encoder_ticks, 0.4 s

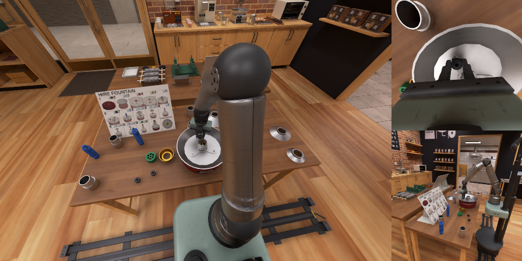R joints -9 22 -5 122 3 36 25, 458 38 99, -1 0 -100, -39 -92 0, 26. Torso joints 443. Base. Camera 8 138 710, 63 -10 -77, -16 -99 0
1943,2301,1994,3434,2088,2462,2333,26,443,0,0,2048

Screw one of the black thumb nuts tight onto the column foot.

1818,2313,1849,3430,2177,2475,2855,0,443,0,0,2048
